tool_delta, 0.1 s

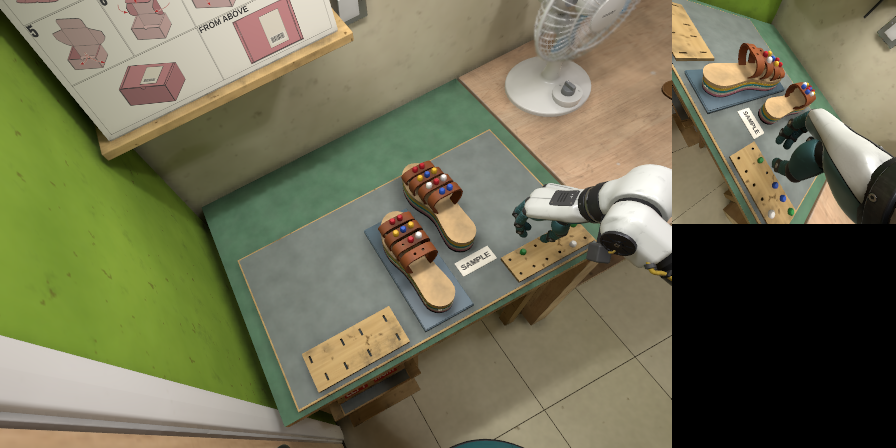R 253 766 361, 0 100 0, -82 0 58, 21, tips 15 29 125, 24 64 126, 6 64 126, -10 40 66, -21 39 60. Base. Camera 896, -15 87 47, 99 17 0

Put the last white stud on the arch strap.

R466461521500500500499t500501500r500500500l501500499 B500500500
